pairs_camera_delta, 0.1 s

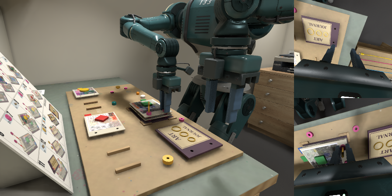R 65 36 652, 0 95 33, 45 29 -84, 17. L 157 29 388, 0 95 32, 44 29 -85, 48. Base. Camera 1097, -1 -95 -32

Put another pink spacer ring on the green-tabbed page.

R: position x=+0 y=+1 z=+0 grip=+13 | L: position x=+0 y=+0 z=+0 | base forward=+0 left=+0 turn_left=+0.0
